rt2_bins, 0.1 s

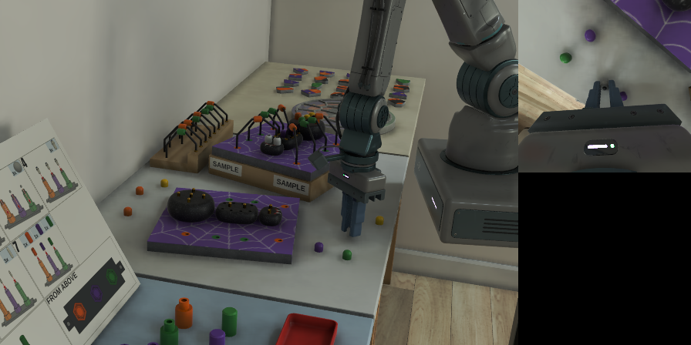R 328 177 824, 0 0 -100, 56 -83 0, 15. Base. Camera 466 1450 1419, 3 -93 -36, -100 -5 5

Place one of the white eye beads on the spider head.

0 142 126 136 128 128 131 255 128 128 128
